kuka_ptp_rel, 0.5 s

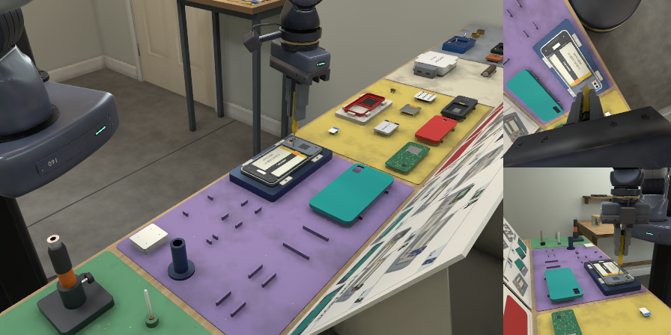R joints -28 48 77 -1 55 -27, 510 235 99, 0 -1 -100, -82 58 -1, 11. Torso joints 545. Base. Camera 713 -456 449, -33 77 -55, 92 38 -1

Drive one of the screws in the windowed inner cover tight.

PTP_REL {A1 0.37, A2 -0.17, A3 0.36, A4 0.06, A5 -0.32, A6 62.64}
GRIP(0.2)
